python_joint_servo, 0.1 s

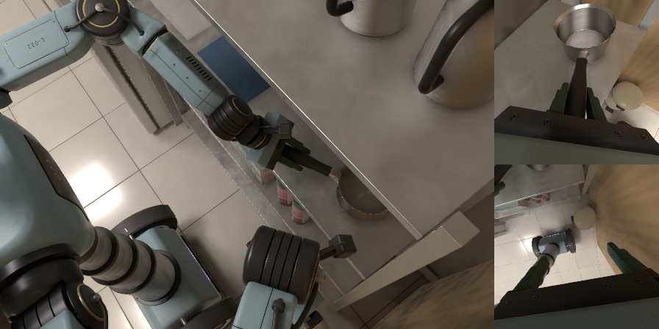R joints 1 114 13 123 118 -88 35, 305 -380 263, 0 0 -100, 0 -100 0, 110. L joints 96 -3 -118 80 -120 32 -141, 519 -166 69, 46 -50 -73, -87 -42 -27, 31. Torso joints 351. Camera 267 -439 908, 16 37 -92, 80 -59 -10
right.servo_j([0.020, 1.996, 0.226, 2.150, 2.058, -1.533, 0.614])
right.gripper.move(0.110)
left.servo_j([1.672, -0.051, -2.060, 1.393, -2.102, 0.556, -2.469])
left.gripper.move(0.031)
torso.move(0.351)

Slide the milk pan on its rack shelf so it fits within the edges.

right.servo_j([0.020, 1.996, 0.227, 2.150, 2.059, -1.532, 0.615])
left.servo_j([1.690, 0.046, -2.083, 1.455, -2.093, 0.506, -2.519])
left.gripper.move(0.000)
